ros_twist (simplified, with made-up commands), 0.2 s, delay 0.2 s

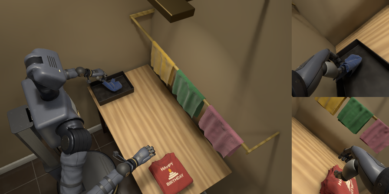R 397 -295 1003, 49 11 -87, 84 19 50, 44, tips 15 17 124, 21 76 125, 4 76 125, -13 76 122, -28 79 110. L 422 422 926, 27 -1 -96, -96 2 -27, 1, tips 17 -41 123, 22 -57 126, 4 -57 125, -12 -52 122, -27 -54 109. Base. Camera 99 -693 2248, 33 49 -81, 86 -50 4

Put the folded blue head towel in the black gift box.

right_twist: {linear: {x: 0.000, y: 0.000, z: 0.000}, angular: {x: 0.00, y: 0.00, z: 0.00}}
right_gripper: {position: 0.044}
right_thumb: {thumb_x: 0.000, thumb_y: 0.000, thumb_z: 0.000}
right_index: {index_x: 0.000, index_y: 0.000, index_z: 0.000}
right_middle: {middle_x: 0.000, middle_y: 0.000, middle_z: 0.000}
right_ring: {ring_x: 0.000, ring_y: 0.000, ring_z: 0.000}
right_little: {little_x: 0.000, little_y: 0.000, little_z: 0.000}
left_twist: {linear: {x: 0.050, y: -0.003, z: 0.063}, angular: {x: 0.00, y: -0.07, z: 0.00}}
left_gripper: {position: 0.000}
left_thumb: {thumb_x: 0.000, thumb_y: 0.000, thumb_z: 0.000}
left_index: {index_x: 0.000, index_y: 0.000, index_z: 0.000}
left_middle: {middle_x: 0.000, middle_y: 0.000, middle_z: 0.000}
left_ring: {ring_x: 0.000, ring_y: 0.000, ring_z: 0.000}
left_little: {little_x: 0.000, little_y: 0.000, little_z: 0.000}
cmd_vel: {linear: {x: 0.000, y: 0.000}, angular: {z: 0.00}}
